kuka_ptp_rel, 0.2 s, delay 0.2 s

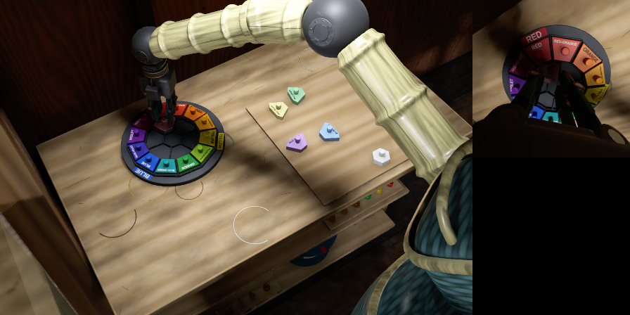R joints 121 -1 24 67 -24 -59 77, 924 -24 87, 0 0 -100, -78 -63 0, 26. Torso joints 447. Base. Camera 37 392 1188, 47 -34 -81, -63 -78 -4

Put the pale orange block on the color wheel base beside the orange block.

PTP_REL {A1 2.95, A2 3.64, A3 -0.73, A4 6.47, A5 -2.05, A6 2.20, A7 -3.63}
GRIP(27.7)
